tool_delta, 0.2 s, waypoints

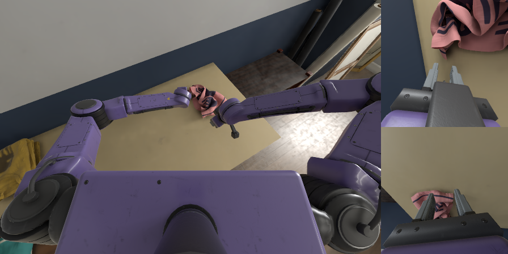R 135 579 297, -6 94 32, -80 15 -58, 48. L -40 618 490, 1 73 69, 6 69 -73, 32. Base. Head 0 66. Camera 1485, 0 91 41, 100 0 0

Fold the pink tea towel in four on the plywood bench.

R500500500 L511511531514499506500 B500500500
